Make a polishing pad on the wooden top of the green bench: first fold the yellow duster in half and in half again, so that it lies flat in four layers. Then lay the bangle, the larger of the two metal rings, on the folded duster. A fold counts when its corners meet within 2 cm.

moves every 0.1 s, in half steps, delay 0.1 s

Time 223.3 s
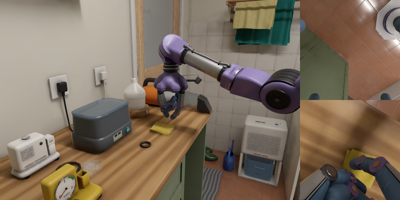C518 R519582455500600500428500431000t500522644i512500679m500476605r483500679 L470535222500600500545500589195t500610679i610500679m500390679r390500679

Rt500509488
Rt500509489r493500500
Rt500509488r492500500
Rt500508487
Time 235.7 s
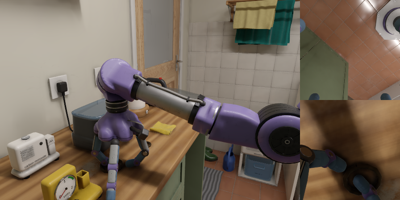C518 R476596387500600500400500503024t500478663i646500658m500522662r354500658 L470535222500600500545500589195t500610679i610500679m500390679r390500679

Rt500505500m500496500
hold
Rm500496500
Rt500504501m500496501
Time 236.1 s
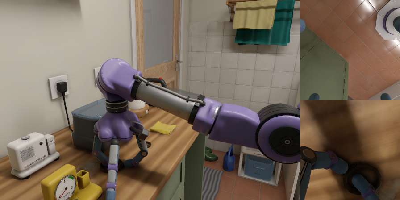C518 R476596387500600500400500503015t500483662i646500658m500518662r354500658 L470535222500600500545500589195t500610679i610500679m500390679r390500679

Rt500504501m500496501
Rt500504501m500496501
Rt500505500m500495500
Rt500505500m500495500
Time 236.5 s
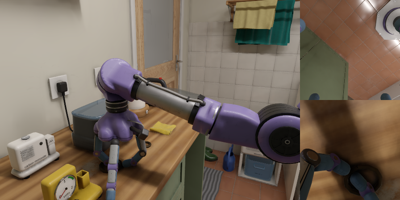C518 R476596387500600500400500503005t500488663i646500658m500513663r354500658 L470535222500600500545500589195t500610679i610500679m500390679r390500679

Rt500505500m500495500
Rt500501499i499500500m500498498
Rt500502497i496500503m500495496r504500503
Ri492500506m500495495r507500506
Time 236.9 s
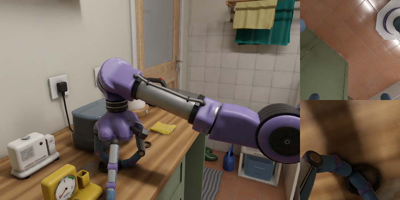C518 R476596387500600500400500503002t500490662i643500660m500511662r357500660 L470535222500600500545500589195t500610679i610500679m500390679r390500679

Rt500503498i492500506m500494497r508500506
Ri492500506r508500506
Ri493500505m500495497r508500506
Ri493500505r508500506
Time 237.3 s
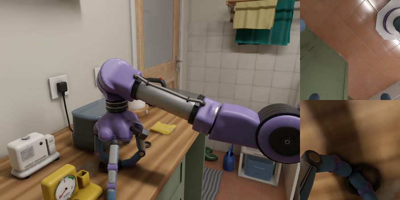C518 R476596387500600500400500503002t500490663i637500664m500511663r363500665 L470535222500600500545500589195t500610679i610500679m500390679r390500679

hold
Ri493500505r508500505
R502500499
R502496499t500504498i492500505m500494496r508500505
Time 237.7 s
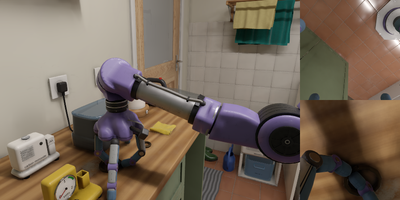C518 R476595387500600500400500503002t500490663i634500667m500511663r367500667 L470535222500600500545500589195t500610679i610500679m500390679r390500679

R500490500i492500505r508500505
R500480500i492500505r508500505
R501470502i492500505m500493495r508500505
R502464506i492500505r509500505
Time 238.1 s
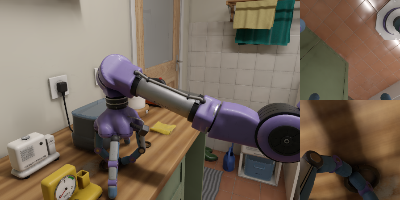C518 R476590387500600500400500503001t500491663i625500672m500511663r376500673 L470535222500600500545500589195t500610679i610500679m500390679r390500679

R513468520i491500504r508500504
R526476538i493500504
R538486554i495500502r504500502
R544494567
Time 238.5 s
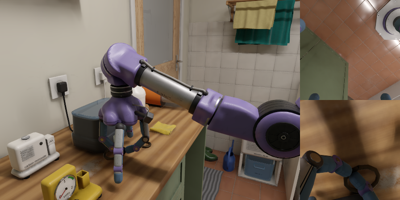C518 R481586394500600500400500503001t500491663i617500677m500512663r382500676 L470535222500600500545500589195t500610679i610500679m500390679r390500679

R548498574
R548498574
R549498573
R549500573
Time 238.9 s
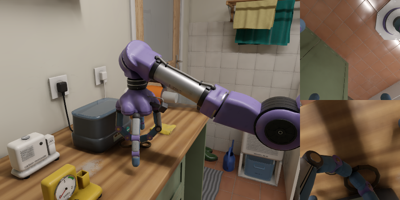C518 R493586412500600500400500503001t500491663i615500677m500512663r384500677 L470535222500600500545500589195t500610679i610500679m500390679r390500679

R548500572
R547498570
R548498572
R549498573
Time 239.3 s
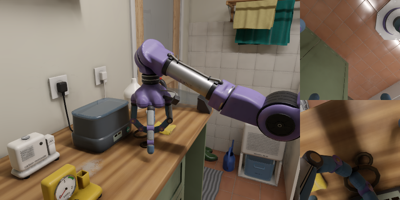C518 R503585427500600500400500503001t500491663i615500677m500512663r384500677 L470535222500600500545500589195t500610679i610500679m500390679r390500679

R549498573
R549498573
R549498573
R546498568
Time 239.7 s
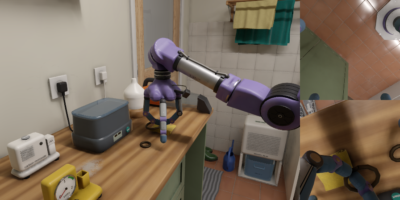C518 R512585441500600500400500503001t500491663i615500677m500512663r384500677 L470535222500600500545500589195t500610679i610500679m500390679r390500679

R535498554
R525498537
R514498519
Rt500502498m500492493r501500500
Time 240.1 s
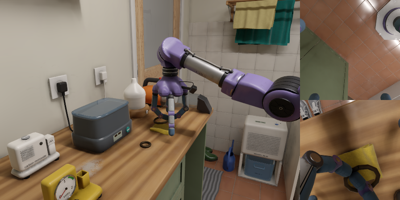C518 R518585450500600500400500503001t500491663i615500677m500512663r384500677 L470535222500600500545500589195t500610679i610500679m500390679r390500679

R500500500
hold
R500502500
R502512499
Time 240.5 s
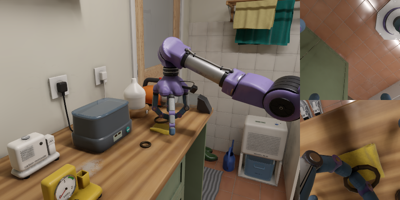C518 R518585450500600500400500503001t500490662i615500677m500511663r385500677 L470535222500600500545500589195t500610679i610500679m500390679r390500679

R500524497
R502532496
R503530498
R502524499
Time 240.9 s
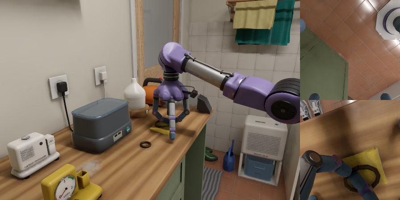C518 R519591449500600500400500503001t500490662i615500677m500511663r385500677 L470535222500600500545500589195t500610679i610500679m500390679r390500679

R500518500
hold
hold
hold
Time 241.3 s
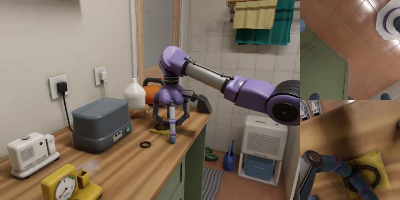C518 R519593449500600500400500503001t500490662i616500677m500511663r385500677 L470535222500600500545500589195t500610679i610500679m500390679r390500679

Rt500502499m500494495
Rt500501500m500498499
Rt500499500m500501500
Rt500497500m500503500
Rt500494500m500505500
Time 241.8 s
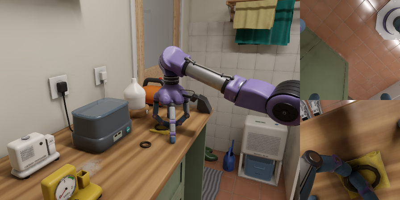C518 R519593449500600500400500503004t500489663i616500677m500512663r385500677 L470535222500600500545500589195t500610679i610500679m500390679r390500679

Rt500489500i512500494m500510500r488500494
Ri519500490r485500492
Ri523500486r476500485
Ri518500488
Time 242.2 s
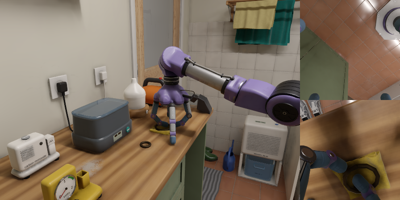C518 R519593449500600500400500503023t500478663i633500668m500521663r369500669 L470535222500600500545500589195t500610679i610500679m500390679r390500679

Ri512500491r487500490
Rr493500494
Ri503500497r495500496
hold
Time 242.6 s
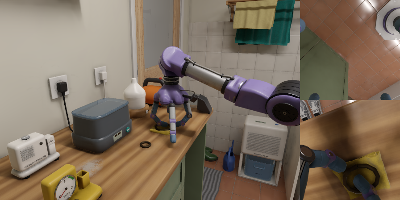C518 R519593449500600500400500503024t500478663i644500660m500522663r354500658 L470535222500600500545500589195t500610679i610500679m500390679r390500679

Ri502500498
Ri504500496
hold
R500494500
R500484500
R500472500501500502500
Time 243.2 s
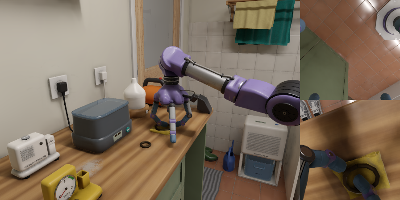C518 R519591449500600500400500504025t500478663i643500660m500522663r354500658 L470535222500600500545500589195t500610679i610500679m500390679r390500679

R502464499502500503500
R507458492508500507500
R515454486515500514500
R522450479521500519500
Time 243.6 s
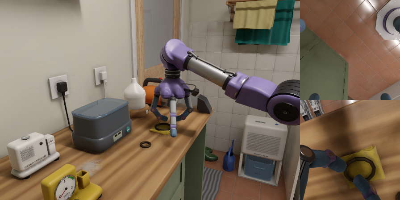C518 R520584448496600505400496503025t500478663i643500660m500522663r354500658 L470535222500600500545500589195t500610679i610500679m500390679r390500679

R524448475524500522500
R525448474526500525500
R525448474525500527500
R521458477520498520500
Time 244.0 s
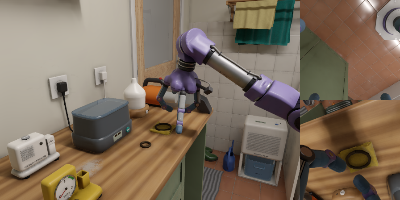C518 R524573444479595524402478501025t500478663i643500660m500522663r354500658 L470535222500600500545500589195t500610679i610500679m500390679r390500679

R514470485514498515500
R505484494507498510500
R502494499502500503500
hold
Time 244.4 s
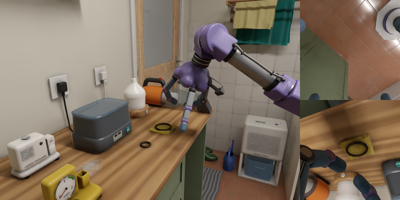C518 R526567441470590532405469498025t500478663i643500660m500522663r354500658 L470535222500600500545500589195t500610679i610500679m500390679r390500679

hold
hold
hold
R500500500
